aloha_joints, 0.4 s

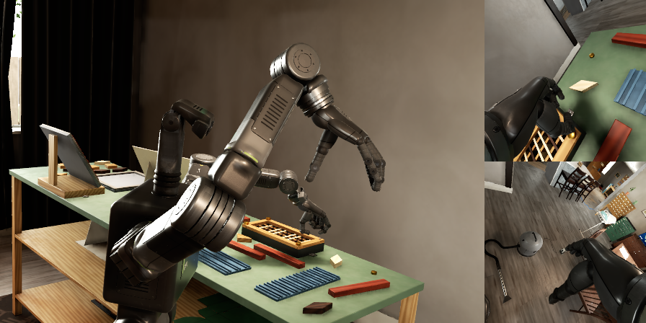R joints 136 44 -69 80 -90 115 -143, 421 -273 1361, 0 0 -100, 100 0 0, 96, tips 15 -12 123, 21 106 124, 4 106 125, -13 107 122, -28 104 102. L joints 65 102 -68 92 85 -47 17, 388 642 953, 3 1 -100, -93 -36 -3, 18, tips 17 -24 106, 17 -70 108, 7 -43 73, -10 -40 65, -22 -39 59. Torso joints 265. Base. Camera 370 -1277 1572, -13 97 -19, 99 15 7
[1.143, 1.783, -1.185, 1.610, 1.480, -0.818, 0.294, 0.18, 0.017, -0.024, 0.106, 0.017, -0.070, 0.108, 0.007, -0.043, 0.073, -0.010, -0.040, 0.065, -0.022, -0.039, 0.059, 2.369, 0.767, -1.205, 1.394, -1.579, 2.004, -2.504, 1.00, 0.015, -0.012, 0.123, 0.021, 0.106, 0.124, 0.004, 0.106, 0.125, -0.013, 0.107, 0.122, -0.028, 0.104, 0.102, 0.265, 0.000, 0.000, 0.000]

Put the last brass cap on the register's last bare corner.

[1.174, 1.476, -1.052, 1.420, 1.292, -0.986, 0.364, 0.19, 0.017, -0.023, 0.106, 0.017, -0.070, 0.108, 0.006, -0.043, 0.074, -0.010, -0.040, 0.066, -0.022, -0.039, 0.059, 2.369, 0.768, -1.205, 1.393, -1.579, 2.004, -2.505, 1.00, 0.015, -0.012, 0.123, 0.021, 0.106, 0.124, 0.004, 0.106, 0.125, -0.013, 0.107, 0.122, -0.028, 0.104, 0.102, 0.265, 0.000, 0.000, 0.000]
